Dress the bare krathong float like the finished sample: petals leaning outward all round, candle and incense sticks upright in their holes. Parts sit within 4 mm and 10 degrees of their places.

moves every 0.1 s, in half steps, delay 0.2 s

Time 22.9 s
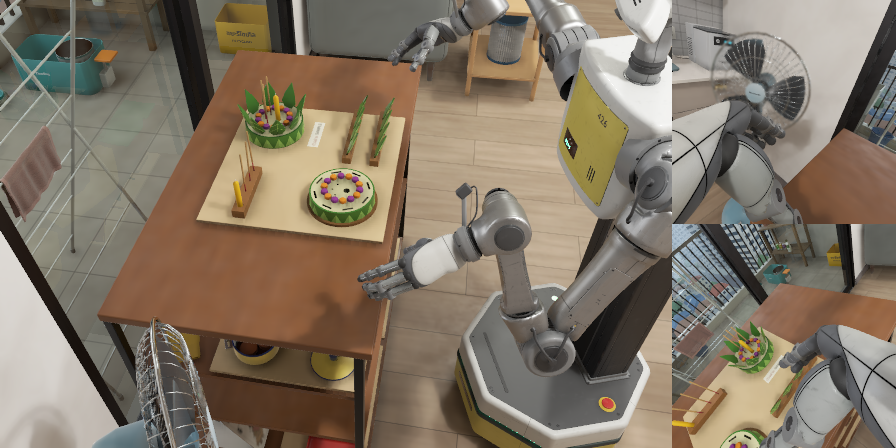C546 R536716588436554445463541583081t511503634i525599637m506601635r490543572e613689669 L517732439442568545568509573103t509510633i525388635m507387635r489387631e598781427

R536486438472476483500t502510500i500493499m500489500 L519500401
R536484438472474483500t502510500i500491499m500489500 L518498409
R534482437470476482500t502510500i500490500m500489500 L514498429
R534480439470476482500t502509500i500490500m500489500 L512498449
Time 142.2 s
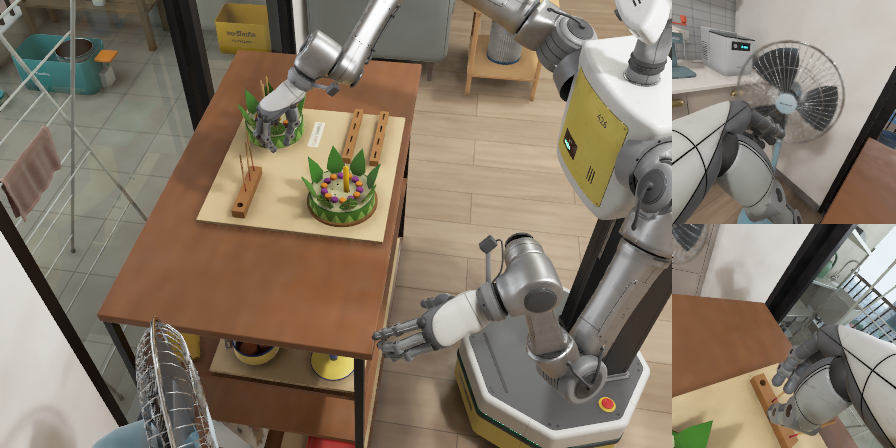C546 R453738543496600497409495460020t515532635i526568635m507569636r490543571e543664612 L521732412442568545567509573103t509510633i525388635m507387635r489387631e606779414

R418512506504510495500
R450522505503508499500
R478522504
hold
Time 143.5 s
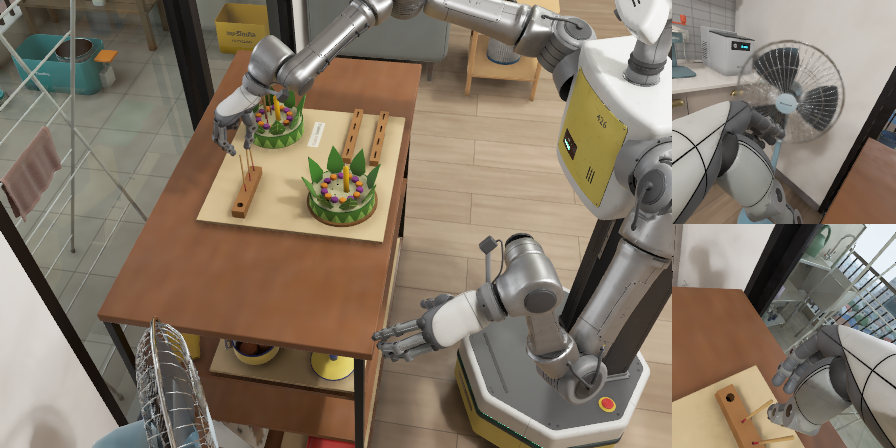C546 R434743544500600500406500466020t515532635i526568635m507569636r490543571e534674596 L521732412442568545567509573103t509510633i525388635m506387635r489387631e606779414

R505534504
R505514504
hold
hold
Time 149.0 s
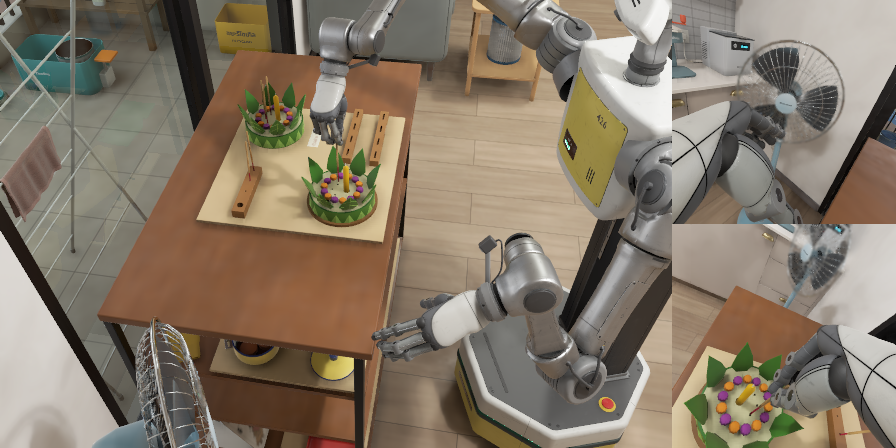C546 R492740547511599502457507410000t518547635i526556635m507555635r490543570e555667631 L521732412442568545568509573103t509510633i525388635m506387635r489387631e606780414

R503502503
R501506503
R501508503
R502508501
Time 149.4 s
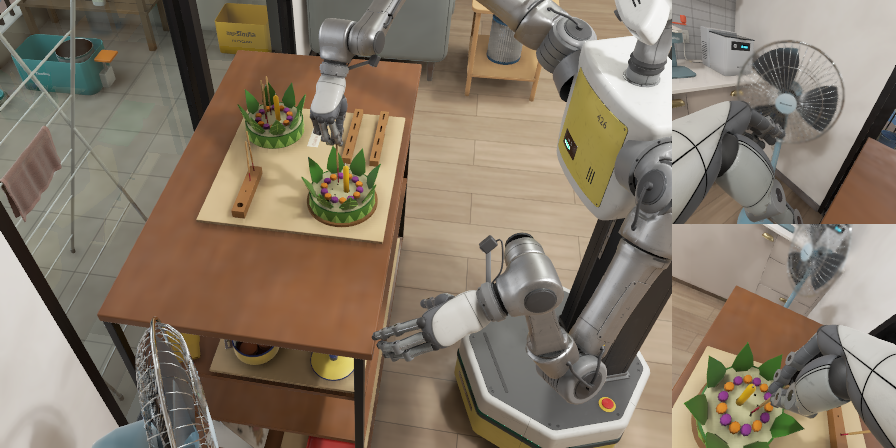C546 R492741547511599502457507410000t518547635i526556635m507555635r490543570e555668632 L521732412442568545568509573103t509510633i525388635m506387635r489387631e606780414

R502508501
R503506499
hold
R504500501
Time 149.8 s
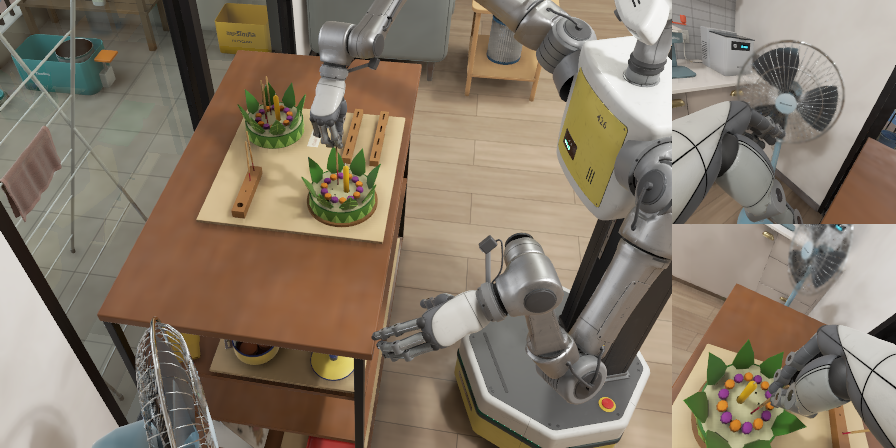C546 R492743547511599502457507410000t518547635i526556635m507555635r490543570e554668631 L521732412442568545568509573103t509510633i525388635m506387635r489387631e606780414

hold
R502498501
R503498499
R503508499
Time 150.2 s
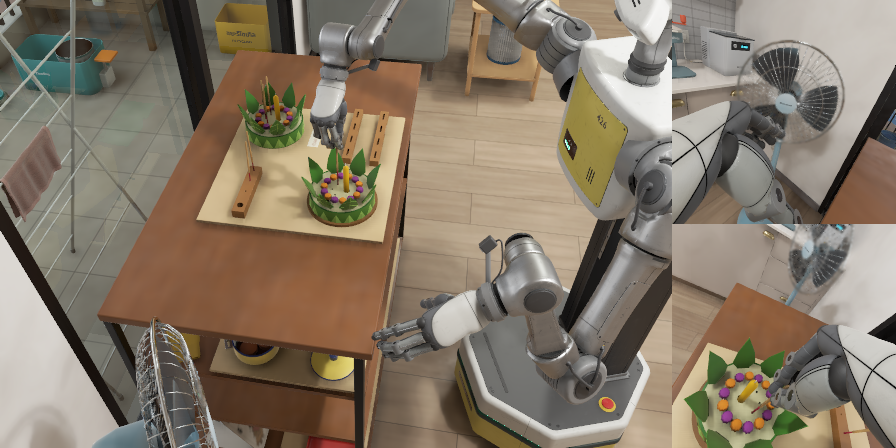C546 R492743547511599502457507410000t518547635i526556635m507555635r490543570e554669632 L521732412442568545568509573103t509510633i525388635m507387635r489387631e606780414

R503516499
R502520501
R502516501
R503510499
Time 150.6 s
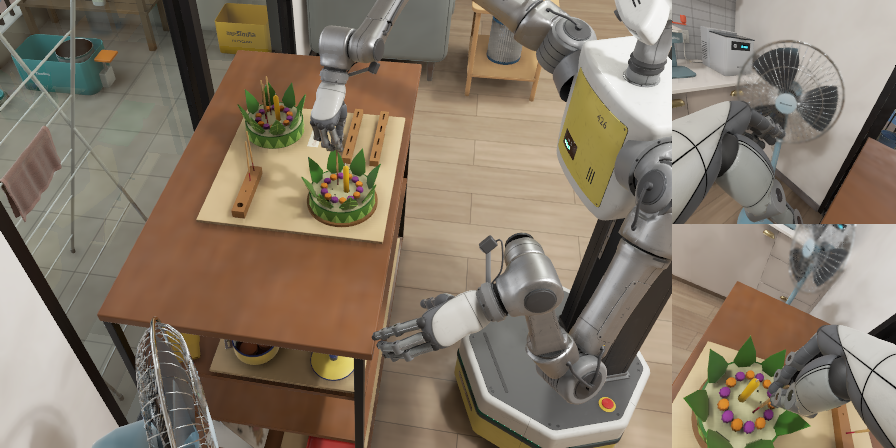C546 R492746547511599502457507410000t518547635i526556635m507555635r490543570e554670631 L521732412442568545568509573103t509510633i525388635m506387635r489387631e606780414

R503502499
hold
hold
R504498501t500500499i500501500m500501500
R506498502t499495500i500504501m500505501r500500501
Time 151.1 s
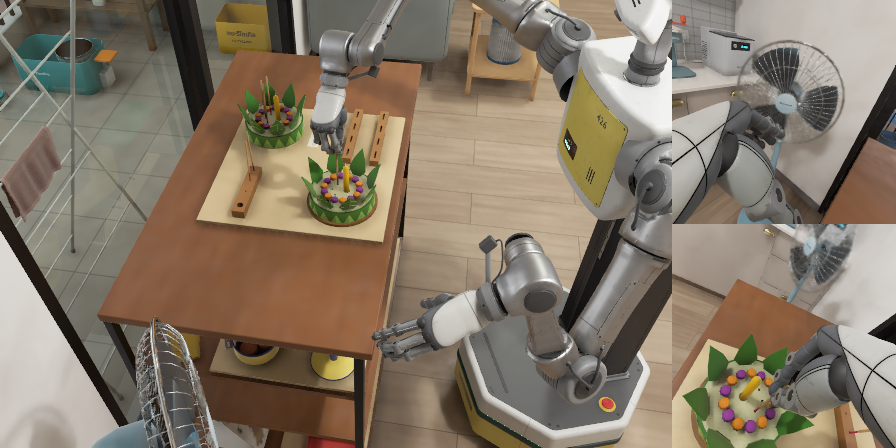C546 R492747547511599502457507410000t518547635i526556635m507555635r490543570e553670631 L521732412442568545568509573103t509510633i525388635m507387635r489387631e606780414

R506498502t498490500i501508501m500510501
Rt498489500i501508500m500510500
Ri500507500m500508500
R503498499i499503500m500503500
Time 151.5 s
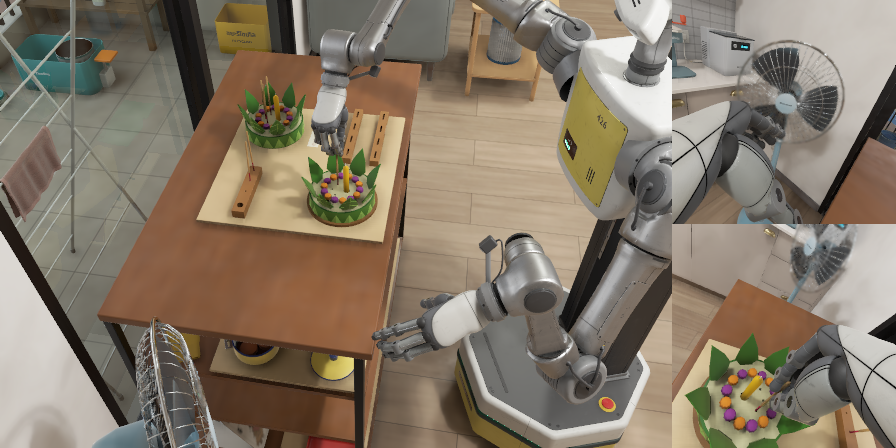C546 R493747547511599502457507410008t517539634i527563636m507563635r490543571e554670632 L521732412442568545568509573103t509510633i525388635m506387635r489387631e606780414

R501498496
R500498494
R500498494
R500498494
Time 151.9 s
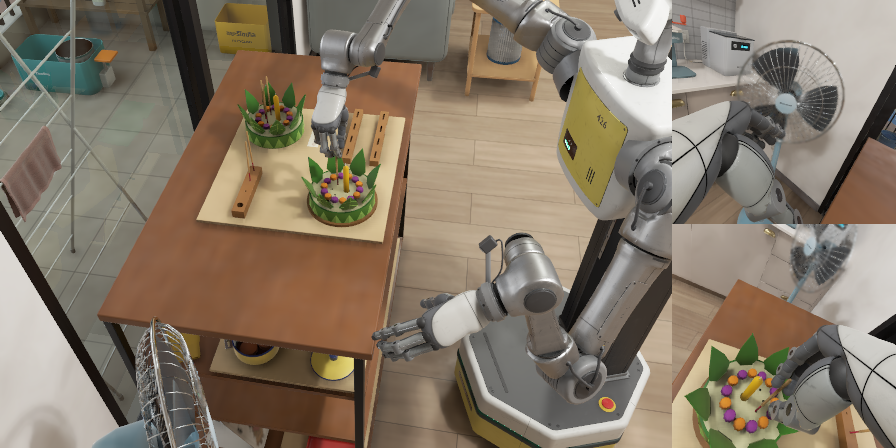C546 R492747547511599502457507410015t516535634i526566636m507566635r490543571e553670631 L521732412442568545567509573103t509510633i525388635m507387635r489387631e606780414

R502498501
R504498508
R505498512
R505498512e502496501
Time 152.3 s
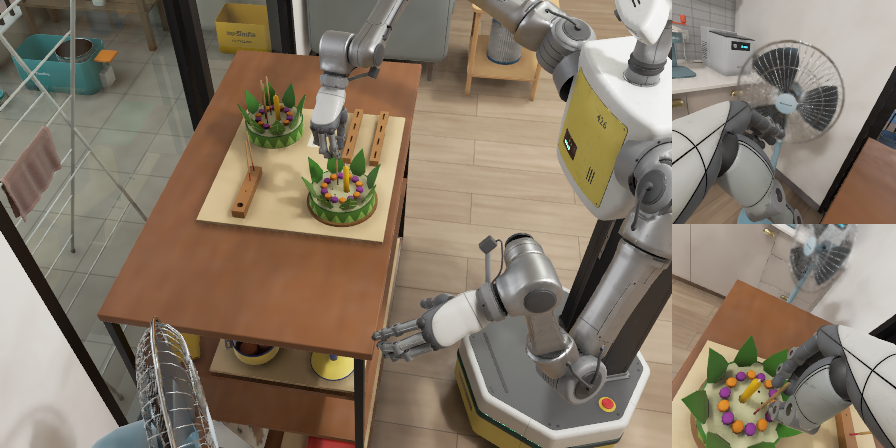C546 R492747547511599502457507410015t516535634i526566636m507566635r490543571e553671631 L521732412442568545568509573103t509510633i525388635m507387635r489387631e606780414

R505498512
R505498510
R506500508
R505498506
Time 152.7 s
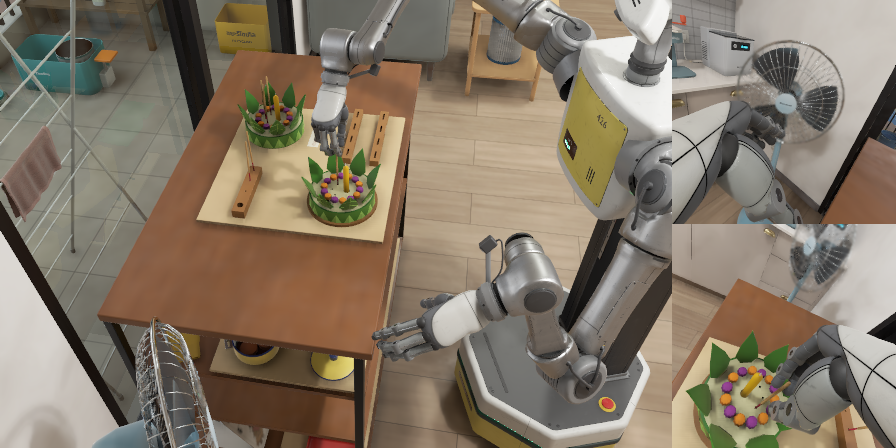C546 R493747549511599502457507410015t516535634i526566636m507566635r490543571e555670633 L521732412442568545568509573103t509510633i525388635m506387635r489387631e606780414

R502496501
R501490496
R500472494
R497452497
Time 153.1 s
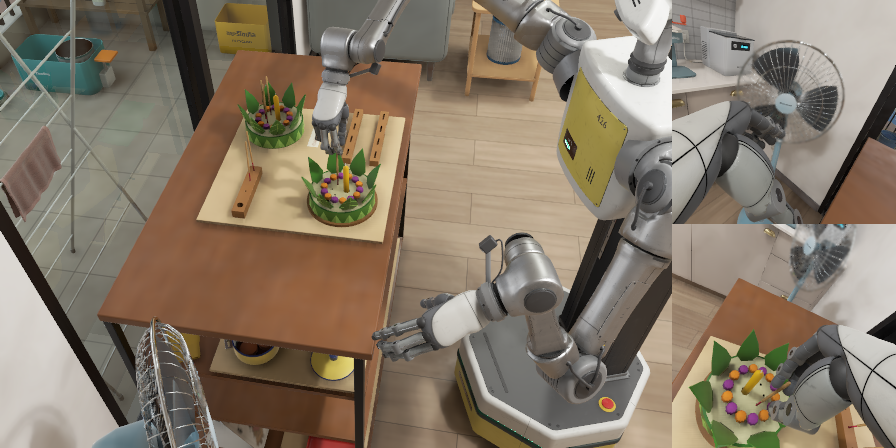C546 R493747549511599502457507410015t516535634i526566636m507566635r490543571e555670633 L521732412442568545567509573103t509510633i525388635m506387635r489387631e606780414

R479440502501508503500
R455440504501520503500t500498500i500502500m500502500
R431460507501528504500t500497500e484484472
R417480511501534504500e477490466
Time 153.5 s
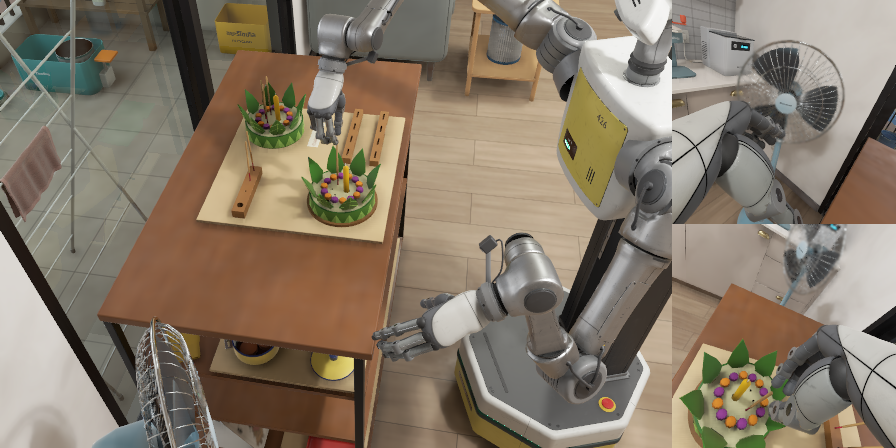C546 R488736550510599502451507413016t516535634i526567636m507567635r490543571e555666632 L521732412442568545567509573103t509510633i525388635m506387635r489387631e606780414

R410494513500538506500e474498464
R408500513500538506500e471502459
R408502511499538508500
R410504511501538509500
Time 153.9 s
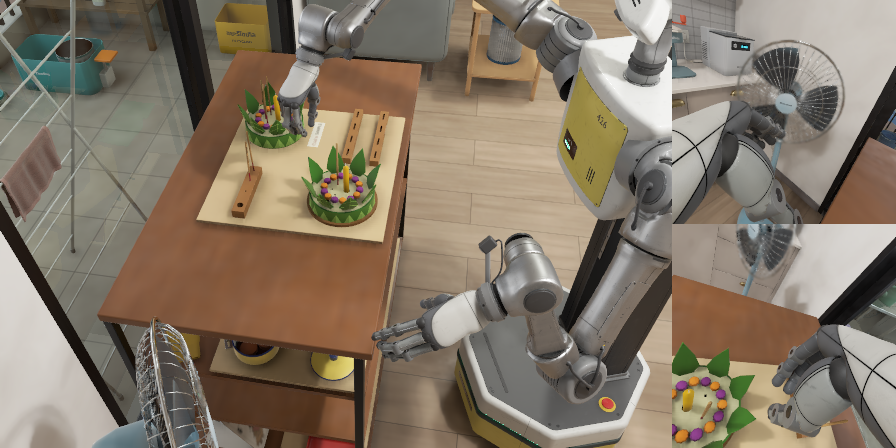C546 R469734552508600500430505428020t516532634i526568636m507568635r490543571e551665625 L521732412442568545567509573103t509510633i525388635m507387635r489387631e606779414

R410506513504538508500
R410510513504538508500
R414516513502536507500e462518435
R423522511502532507500
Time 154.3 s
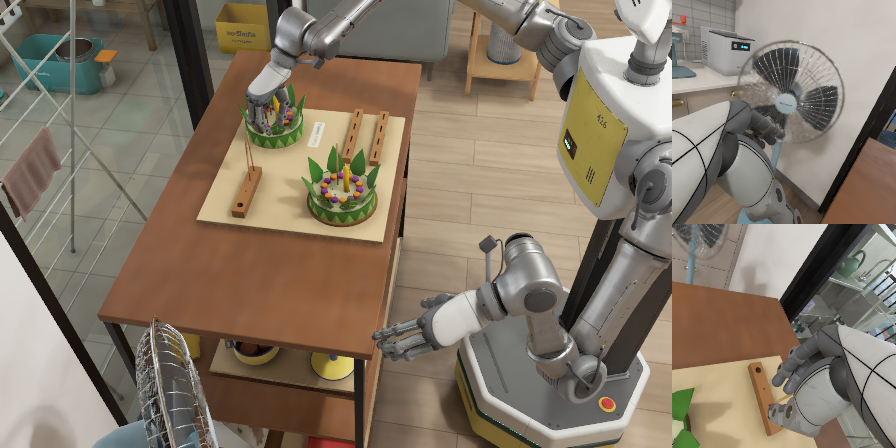C546 R450735555504600500414503450020t516532634i526568636m507568635r490543571e544667615 L521732412442568545567509573103t509510633i525388635m507387635r489387631e606779414

R445526508502524507500
R469528505503514505500
R489520503
hold
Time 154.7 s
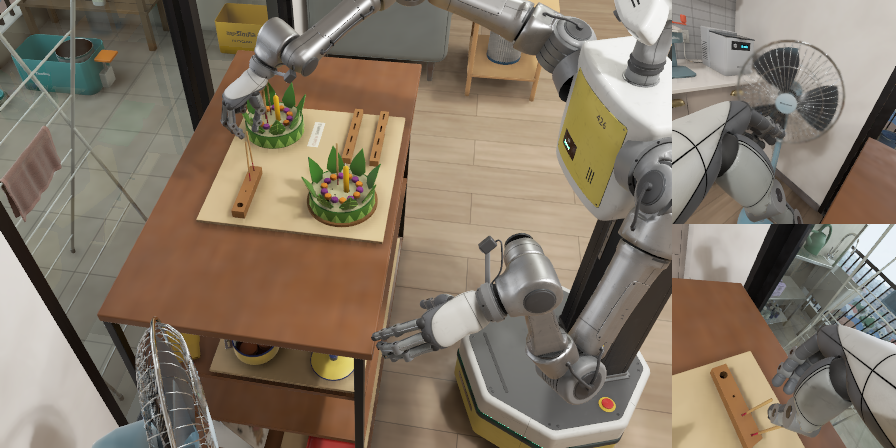C546 R437740557501600500406501466020t516532634i526568636m507568635r490543571e538671606 L521732412442568545567509573103t509510633i525388635m506387635r489387631e606780414

hold
hold
R504520501
R506542500499502502500
